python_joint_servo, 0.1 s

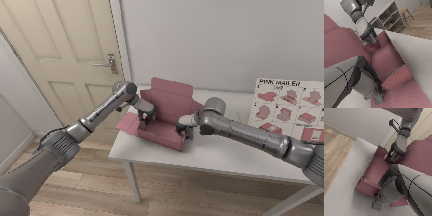R joints 51 38 -63 105 60 -58 5, 599 -37 42, -3 -7 -100, 40 92 -8, 1, tips 17 36 122, 20 56 119, 7 49 64, -11 47 60. L joints 43 31 -30 79 77 -79 -60, 687 160 30, 10 -1 -100, 2 100 -1, 0, tips 17 -33 121, 21 -47 119, 7 -51 71, -11 -47 61. Torso joints 789. Base. Camera 131 9 645, 74 10 -67, 13 -99 0
right.servo_j([0.895, 0.671, -1.107, 1.835, 1.039, -1.019, 0.090])
right.gripper.move(0.001)
right.move_thumb(0.017, 0.036, 0.122)
right.move_index(0.020, 0.056, 0.119)
right.move_middle(0.007, 0.049, 0.064)
right.move_ring(-0.011, 0.047, 0.060)
left.servo_j([0.753, 0.533, -0.520, 1.384, 1.337, -1.374, -1.048])
left.gripper.move(0.000)
left.move_thumb(0.017, -0.033, 0.121)
left.move_index(0.021, -0.047, 0.119)
left.move_middle(0.007, -0.051, 0.071)
left.move_ring(-0.011, -0.047, 0.061)
torso.move(0.789)
base.move(0.000, 0.000, 0.000)

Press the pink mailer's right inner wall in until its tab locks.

right.servo_j([0.908, 0.641, -1.139, 1.786, 1.045, -1.054, 0.095])
right.gripper.move(0.000)
right.move_thumb(0.020, 0.062, 0.112)
right.move_index(0.023, 0.043, 0.112)
right.move_middle(0.007, 0.048, 0.068)
right.move_ring(-0.011, 0.047, 0.061)
left.servo_j([0.751, 0.526, -0.515, 1.348, 1.349, -1.367, -1.069])
left.move_thumb(0.019, -0.057, 0.113)
left.move_index(0.025, -0.034, 0.110)
left.move_middle(0.007, -0.050, 0.070)
torso.move(0.787)
